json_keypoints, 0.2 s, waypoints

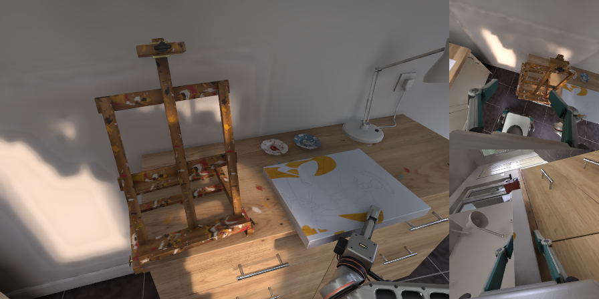R 436 -548 18, 60 -80 0, 0 0 -100, 50. L 467 95 588, 51 4 -86, 8 -100 0, 122. Camera 124 -23 603, 77 -21 -60, -26 -96 0
{"right": {"points": [364.6, -452.0, 18.5, 436.4, -548.1, 53.4, 436.5, -548.0, -16.7]}, "left": {"points": [405.0, 90.2, 690.8, 472.4, 24.6, 587.8, 460.8, 166.3, 588.1]}}

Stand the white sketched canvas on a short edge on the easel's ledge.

{"right": {"points": [364.7, -451.9, 18.6, 436.5, -548.1, 33.4, 436.5, -548.0, 3.3]}, "left": {"points": [404.8, 90.3, 690.8, 472.3, 24.8, 587.9, 460.6, 166.4, 588.1]}}
